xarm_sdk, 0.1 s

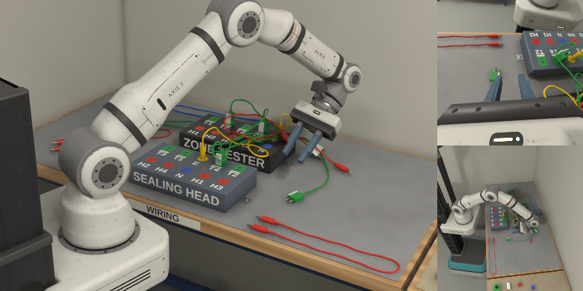R 532 -124 92, -74 1 -68, -16 97 19, 32. Base. Camera -632 -1001 805, 65 63 -43, 70 -71 2
arm.set_servo_cartesian([531.6, -123.8, 91.8, 164.1, -45.2, -159.0])
arm.set_gripper_position(249)
base.move(0.0, 0.0, 0.0)

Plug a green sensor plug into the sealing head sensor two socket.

arm.set_servo_cartesian([524.1, -145.2, 76.8, 171.1, -51.5, -170.2])
base.move(-0.2, 0.0, 0.0)
